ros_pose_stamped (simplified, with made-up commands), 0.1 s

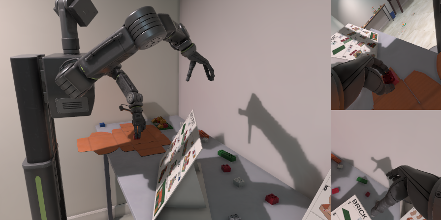R 557 -110 409, 0 0 -100, 100 0 0, 81, tips 13 -10 103, 18 89 104, 3 90 105, -11 90 102, -24 88 86. L 323 144 83, 0 -1 -100, -4 100 -1, 27, tips 13 -19 104, 20 -58 105, 5 -58 106, -8 -35 47, -19 -35 43. Base. Camera 150 -1095 570, 25 93 -27, 97 -26 0
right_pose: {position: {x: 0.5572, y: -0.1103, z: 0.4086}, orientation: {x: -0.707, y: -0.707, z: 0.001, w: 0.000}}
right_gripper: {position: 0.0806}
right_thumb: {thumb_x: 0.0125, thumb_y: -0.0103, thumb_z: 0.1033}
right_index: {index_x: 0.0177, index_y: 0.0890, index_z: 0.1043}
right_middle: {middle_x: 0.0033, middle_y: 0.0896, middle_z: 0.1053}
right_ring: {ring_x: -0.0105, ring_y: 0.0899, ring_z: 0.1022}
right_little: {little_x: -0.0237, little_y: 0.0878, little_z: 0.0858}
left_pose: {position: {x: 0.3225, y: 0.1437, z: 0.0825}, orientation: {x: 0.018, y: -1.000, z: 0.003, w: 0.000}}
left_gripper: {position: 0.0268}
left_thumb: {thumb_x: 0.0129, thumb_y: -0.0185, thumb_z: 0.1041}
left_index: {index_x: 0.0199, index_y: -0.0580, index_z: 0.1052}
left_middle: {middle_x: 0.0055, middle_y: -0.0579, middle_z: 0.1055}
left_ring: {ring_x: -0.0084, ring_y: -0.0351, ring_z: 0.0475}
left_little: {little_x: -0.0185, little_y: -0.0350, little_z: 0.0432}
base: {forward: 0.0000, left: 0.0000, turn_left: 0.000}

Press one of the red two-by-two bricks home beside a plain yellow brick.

right_pose: {position: {x: 0.5571, y: -0.1106, z: 0.4087}, orientation: {x: -0.707, y: -0.707, z: 0.002, w: 0.000}}
left_pose: {position: {x: 0.3555, y: 0.2098, z: 0.0849}, orientation: {x: 0.140, y: -0.990, z: 0.000, w: 0.004}}
left_gripper: {position: 0.0118}
left_thumb: {thumb_x: 0.0139, thumb_y: -0.0336, thumb_z: 0.1003}
left_index: {index_x: 0.0191, index_y: -0.0506, index_z: 0.1033}
left_middle: {middle_x: 0.0052, middle_y: -0.0499, middle_z: 0.1031}
left_ring: {ring_x: -0.0085, ring_y: -0.0353, ring_z: 0.0472}
left_little: {little_x: -0.0182, little_y: -0.0350, little_z: 0.0433}
base: {forward: 0.0002, left: -0.0002, turn_left: 0.000}
